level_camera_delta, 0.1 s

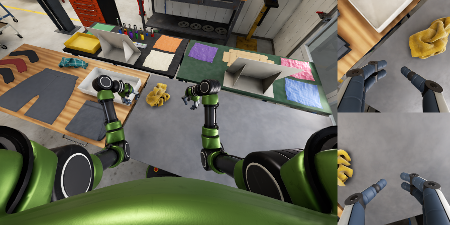R 136 661 406, 0 100 0, 82 0 -57, 30, tips 0 -24 145, 12 23 147, -12 23 146. L -242 662 445, 8 99 9, 90 -12 41, 30, tips 0 24 145, 12 -23 146, -12 -23 147. Base. Head 0 62. Camera 1644, 0 88 47, 100 0 0

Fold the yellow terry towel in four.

R500500500500500500499t500500500i500500500m500499501 L500500499500500500501t500500500i500500500m500500500 B511495558 E501500
